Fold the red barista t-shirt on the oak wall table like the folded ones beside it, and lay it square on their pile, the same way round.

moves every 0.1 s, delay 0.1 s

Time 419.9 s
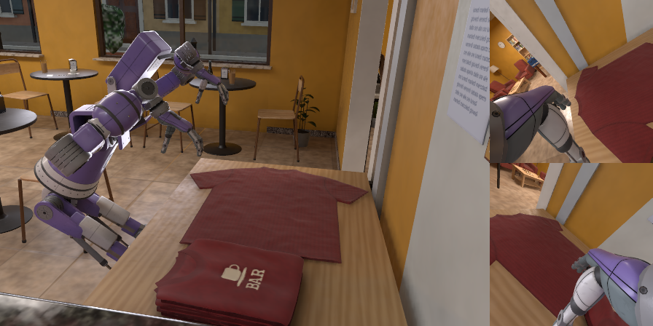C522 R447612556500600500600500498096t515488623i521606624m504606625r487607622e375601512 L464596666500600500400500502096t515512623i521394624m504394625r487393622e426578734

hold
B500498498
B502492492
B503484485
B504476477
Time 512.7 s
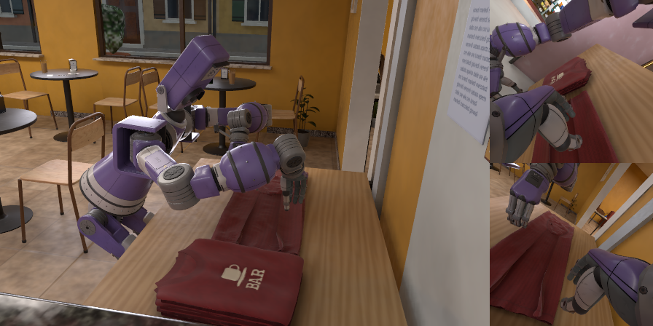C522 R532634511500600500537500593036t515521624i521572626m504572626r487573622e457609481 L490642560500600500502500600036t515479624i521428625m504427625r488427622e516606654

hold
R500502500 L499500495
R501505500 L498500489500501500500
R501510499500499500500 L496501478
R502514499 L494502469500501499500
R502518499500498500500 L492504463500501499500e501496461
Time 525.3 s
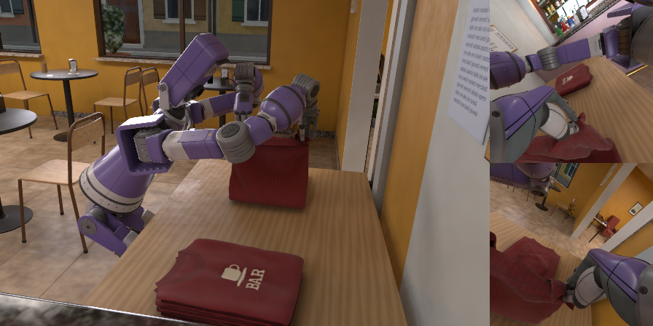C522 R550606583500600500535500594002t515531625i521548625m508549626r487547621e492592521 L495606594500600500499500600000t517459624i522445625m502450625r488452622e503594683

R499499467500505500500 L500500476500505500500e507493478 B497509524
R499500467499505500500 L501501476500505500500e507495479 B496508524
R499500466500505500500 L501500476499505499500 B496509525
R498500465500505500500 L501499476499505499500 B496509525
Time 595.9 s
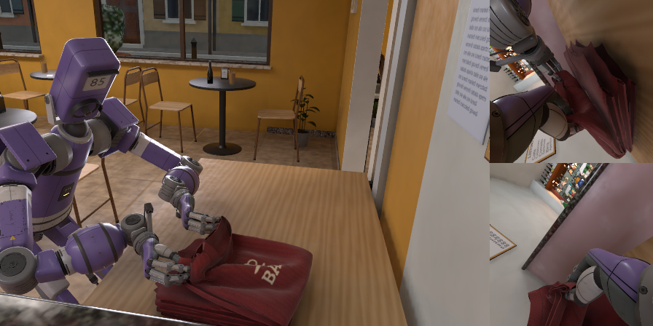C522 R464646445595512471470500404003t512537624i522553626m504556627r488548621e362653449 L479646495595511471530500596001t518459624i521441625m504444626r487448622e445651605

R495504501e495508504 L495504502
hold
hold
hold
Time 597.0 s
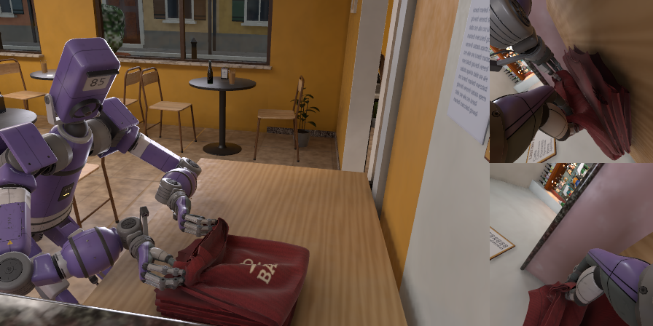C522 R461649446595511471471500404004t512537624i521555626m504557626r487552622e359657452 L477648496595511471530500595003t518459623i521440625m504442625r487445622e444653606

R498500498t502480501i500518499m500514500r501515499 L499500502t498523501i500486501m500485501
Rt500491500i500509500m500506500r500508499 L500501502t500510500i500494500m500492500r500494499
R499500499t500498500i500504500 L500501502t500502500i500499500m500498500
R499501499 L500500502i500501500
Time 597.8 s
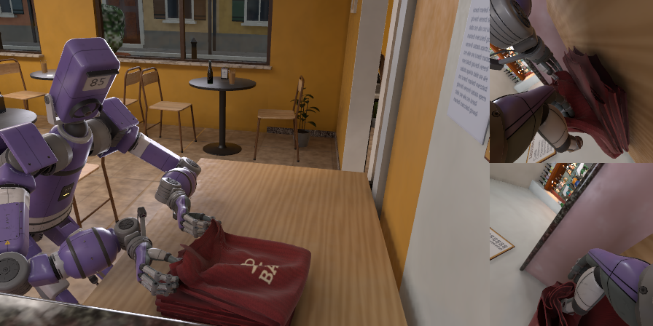C522 R460648444595511471470500404040t515519624i521575625m504575625r487575621e358657451 L477649497595511471530500595041t515481624i521426625m504425625r487426621e443653607

R498500498 L499500502
R496499499 L497500502
R494499501500500501500 L494499502500500501500
R489499503500500503500 L489498503501500503500
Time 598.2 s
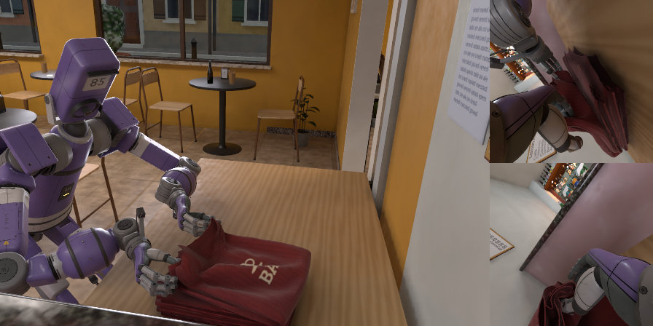C522 R459648444595511471470500404040t515519624i521575625m504575625r487575621e357657450 L476649498595511471530500595041t515481624i521426625m504425625r487426621e443653608

R484497503501500504500 L484497505501500505500
R479496504502500506500 L479496506502500506500
R477494504502500508500e490492491 L478495507502500508500
R481492504502500510500e495490491 L482492506502500509500
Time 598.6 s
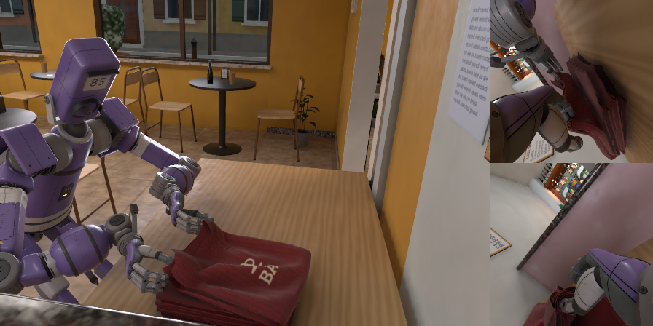C522 R453648446594517471471500404040t515519624i521575625m504575625r487575621e353656449 L470648500594517471530500595041t515481624i521426625m504425625r487426621e443652609

R486490502503500511500e500490493 L487490505503500511500
R490488501504501511500e505491495 L490488503503500512500
R492487501504500512500 L492486502503500512500
R494485501503500512500 L494485502504500512500
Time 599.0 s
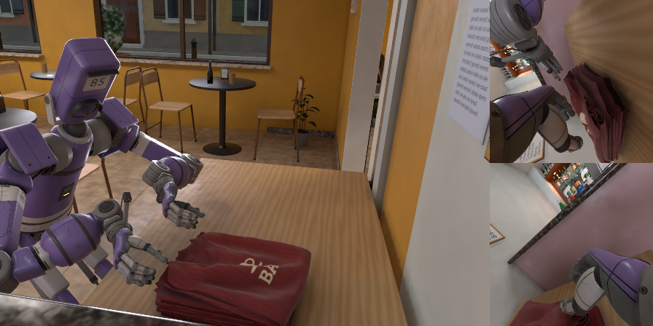C522 R446645447590532472470500405040t515519624i521575625m504575625r487575621e352652446 L464645503590532472530500595041t515481624i521426625m504425625r487425621e446648607

R495485501503500512500 L495485502504500512500
R497484501503500512500 L497484502503500513500
R499484502503500512500e519482496 L498484501503500512500
R503485504502499510500e515455482 L499487500503500510500
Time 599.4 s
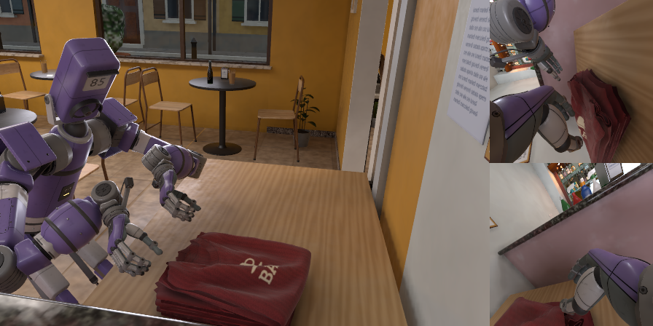C522 R444639447584548474470500405040t515519624i521575625m504575625r487575621e357648444 L461639504583549474530500595041t515481624i521426625m504425625r487425621e450642604

R501488500502500509500e508437475 L500489500502500509500
R497491495503501508500e501443480 L501491500502500508500
R498490496503501509500e503453489 L501489500502500508500
R501487498503500511500e507455494 L502486500503499510500
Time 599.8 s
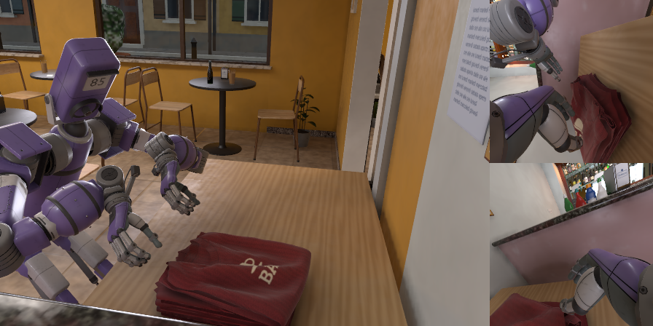C522 R444634448577560476470499405040t515519624i521575625m504575625r487575621e361628437 L461635504576560476530500595041t515481624i521426625m504425625r487425621e452636601

R502485499504500512500e507458497 L503484500503500512500
R502484499504500512500e506462499 L503484500503500513500
R503483499504500512500e508466502 L503483500503500512500
R504484499503500512500e509469504 L504485499504500511500
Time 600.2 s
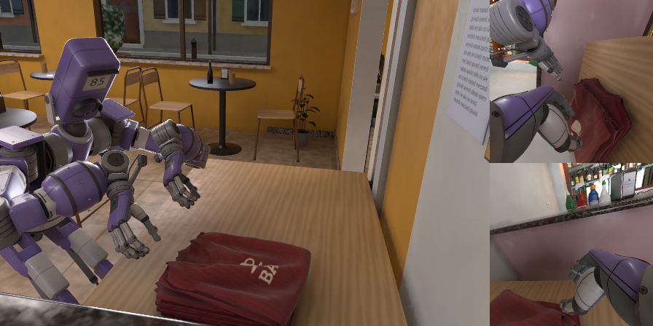C522 R444629447566572479470500405040t515519624i521575625m504575625r487575621e364611436 L461629504566572479530500595041t515481624i521426625m504425625r487425621e454630597

R504485499503499511500e508474505 L505485499503500510500
R504486498503499510500e507478505 L505487499502500510500
R504489499503500508500e507483504 L504489499502500508500
R503491499502500506500e506486504 L503491499502500506500e501493496
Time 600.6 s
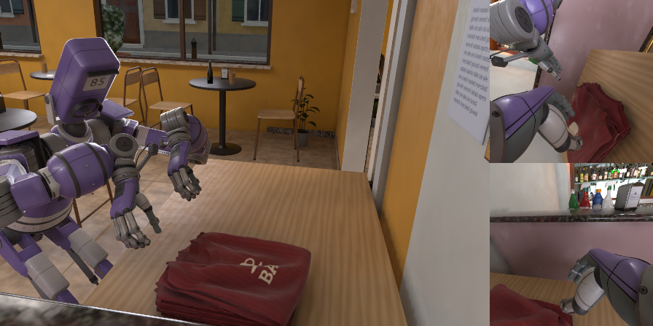C522 R445623447554583483470500404040t515519624i521575625m504575625r487575621e367600437 L463623504553583483530500595041t515481624i521426625m504425625r487425621e456624593

R503493499501500504500e504490503 L503494500501500504500e502492498
R502496499500500503500e503494502 L502497500501500503500e502495499
Le501497499
hold
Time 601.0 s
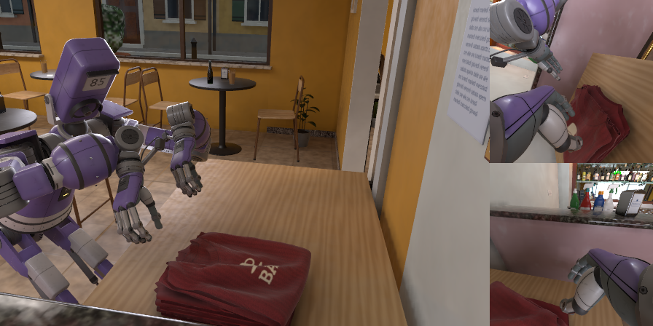C522 R446621446548587485470500405040t515519624i521575625m504575625r487575621e369595439 L464621504548587485530500595041t515481624i521426625m504425625r487425621e456621592

hold
R500501501500499500500 L500500500500499500500
R501500501501498501500e496495499 L500500500500498501500
R501500501501496502500e496492500 L500500499500496501500
R500499502500494502500 L500500499500494502500
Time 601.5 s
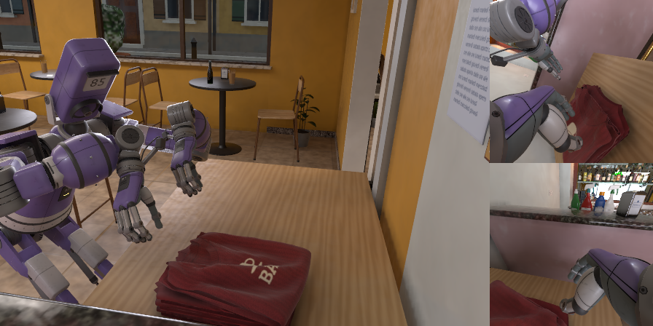C522 R446621447547587486472500404040t515519624i521575625m504575625r487575621e369594439 L464620504547587486529500596041t515481624i521426625m504425625r487425621e456621591

R501500503500492503500e492492498 L500501499501492503500
R502500504501490504500e492489499 L501502499501491504500
R502501505501487505500e492491499 L502502499501488505500
R502502505501485505500 L501502499501487506500
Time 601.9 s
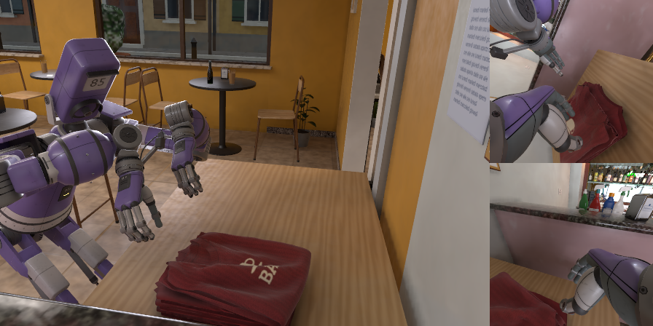C522 R446620448545589492482500402040t515519624i521575625m504575625r487575621e366591439 L464621503545589492518500598041t515481624i521426625m504425625r487425621e456620590

R503502505501484506500 L501503499502485506500
R503503506502482507500 L502504498502483507500
R504503506502481507500 L503505498502482507500
R504503505502481507500 L503505498502483507500
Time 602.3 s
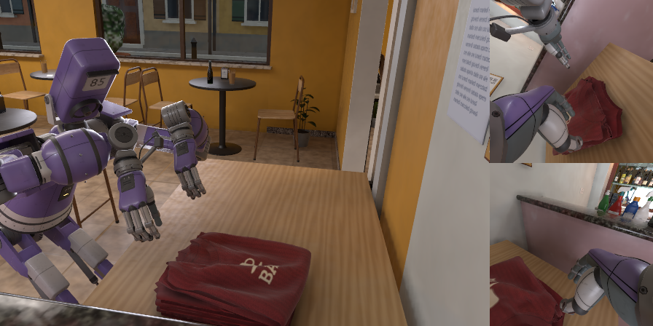C522 R447622451537593503505501400040t515519624i521575625m504575625r487575621e364591438 L464622503537593503497498600041t515481624i521426625m504425625r487425621e456618586

R504504504501481507500 L503505499502483507500
R504506504501481507500 L503505498501483507500
R505506504501482507500 L503506498501483506500
R505506503502482508500 L503507498502483507500
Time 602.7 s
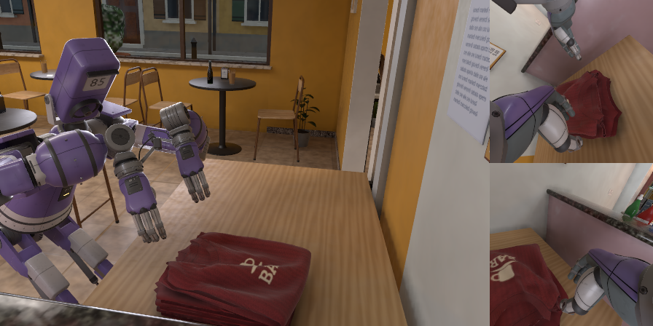C522 R448623453525596514532505405040t515519624i521575625m504575625r487575621e362592437 L465624503525596513473494596041t515481624i521426625m504425625r487425621e455617581

R505506503502481507500 L504507499502482507500e499493492
R505507502502481507500 L504506499502483507500e500488496
R505507502501481507500 L504506499502483507500e500486496
R505506502501482507500 L504507499502483507500e500486497
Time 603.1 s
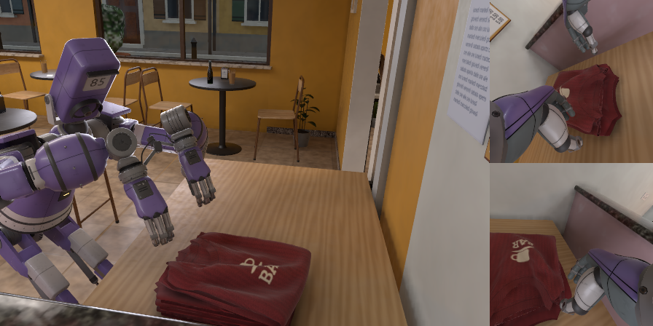C522 R450626454510597521555513417040t515519624i521575625m504575625r487575621e363593437 L466627503511597521451487586041t515481624i521426625m504425625r487425621e455614578

R505507501501482507500 L504508499501483507500e500487498
R505508500501481507500 L505508499501483507500e500487499
R505508500500481506500 L505508498500484506500e499493496
R505509500498482506500 L505508497499485506500e499496496
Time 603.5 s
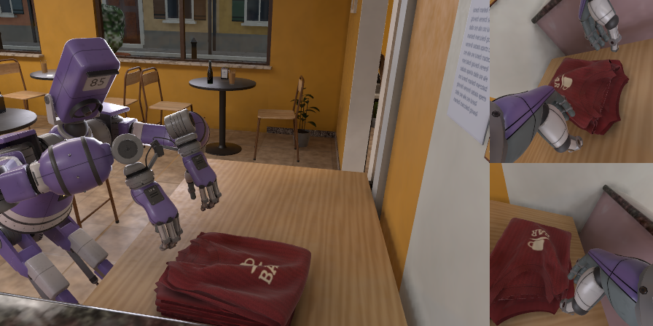C522 R452629455494597524573521435040t515519624i521575625m504575625r487575621e366594437 L467631502496597524433479571041t515481624i521426625m504425625r487425621e455609577

R505509500498483506500 L506509496498485506500e499495498
R506512500498483506500 L506511496498486506500e500492498
R506511500498484506500 L506510496499487506500e499492498
R505512500498485506500 L506510496499487506500e499493497
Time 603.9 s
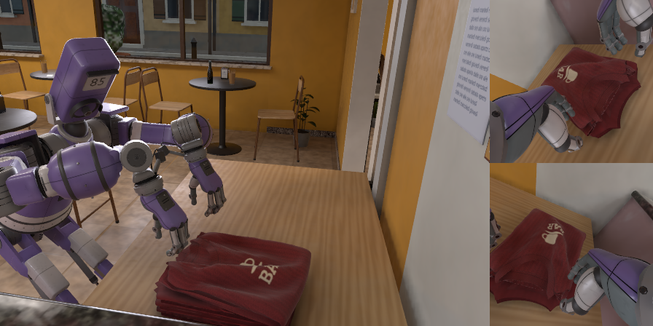C522 R453633455480596518585526455040t515519624i521575625m504575625r487575621e370595439 L469634501482596521421474556041t515481624i521426625m504425625r487425621e454606576

R505509500498487504500 L506508496499489505500e499493496
R504510500498489504500 L505508497499491504500e499497498
R503507500499491503500 L504505498499493503500
R503505500499493502500 L503504499499494502500
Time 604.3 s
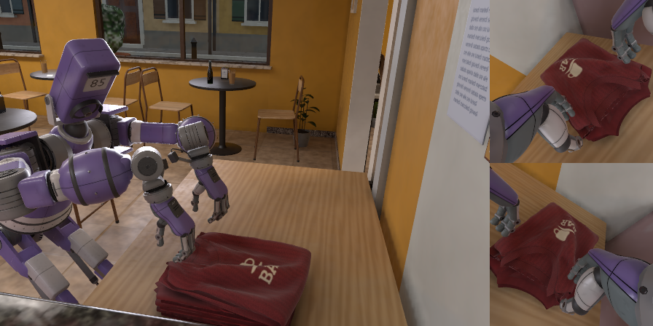C522 R455637454470595511590532471040t515519624i521575625m504575625r487575621e375597441 L470638499472595516416467543041t515481624i521426625m504425625r487425621e454604574

R502504500499495501500 L502504499500496501500
R501502500500497501500 L501502499500498501500
L500501499
hold
